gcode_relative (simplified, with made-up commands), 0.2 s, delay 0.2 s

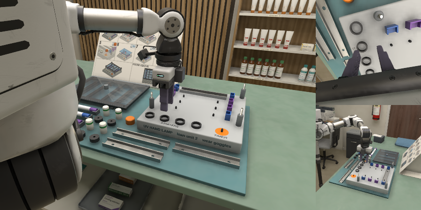R 674 -9 97, 1 0 -100, 100 -1 1, 38. Base. Camera 145 -184 394, 82 32 -48, 36 -93 1

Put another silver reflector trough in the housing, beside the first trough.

G91 G1 X-43.0 Y15.7 Z-3.3
